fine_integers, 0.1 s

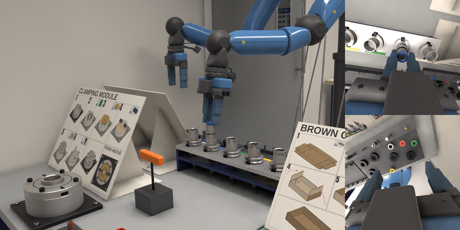R 591 -246 240, 0 0 -100, 0 -100 0, 94. L 687 169 181, 17 4 -98, 24 -97 0, 24. Base. Camera 1239 1097 427, -41 -89 -21, -90 43 -5
59088,-24557,23951,31413,-1,-10,9400,68667,16863,18070,-30831,-3703,-2790,2364,0,0,0

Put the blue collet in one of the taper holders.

59080,-24567,23954,31415,0,-4,9400,68693,16862,16327,-30833,-3702,-2821,0,1,-1,0
